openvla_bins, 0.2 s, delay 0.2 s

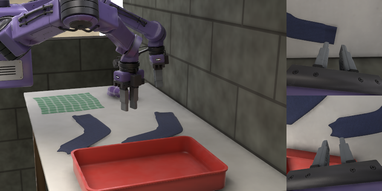R -48 35 1400, -1 96 27, 75 -17 63, 28. L 63 -51 1710, 8 96 28, -11 -27 96, 28. Base. Camera 550, 1 -96 -27

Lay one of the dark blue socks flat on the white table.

128 128 128 128 128 128 75 128 128 128 128 128 128 77 128 128 128
